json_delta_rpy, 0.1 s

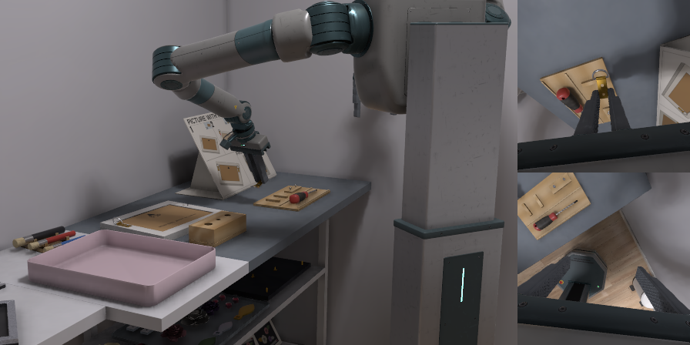R 489 -181 296, 0 0 -100, 0 -100 0, 128. L 595 177 87, 23 -41 -88, 88 47 1, 17. Base. Camera -1403 1071 580, 89 -40 -21, -40 -91 0

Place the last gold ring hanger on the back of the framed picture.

{"left": {"position": {"x": 0.6, "y": 18.5, "z": 3.6}, "rotation": {"roll": 1.9, "pitch": 0.4, "yaw": -5.8}, "grip": 0.00}}
